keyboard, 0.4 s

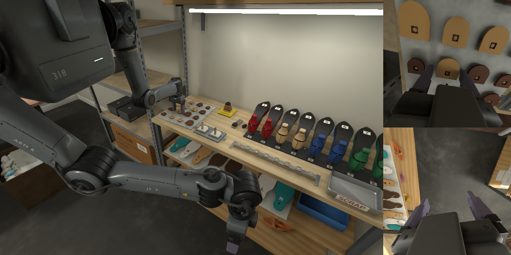R 110 583 262, 0 100 0, -36 0 -93, 94. L -118 669 1133, -1 100 0, 82 1 -57, 66. Base. Camera 699, -2 59 81, 100 4 0

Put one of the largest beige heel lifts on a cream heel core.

L> x54
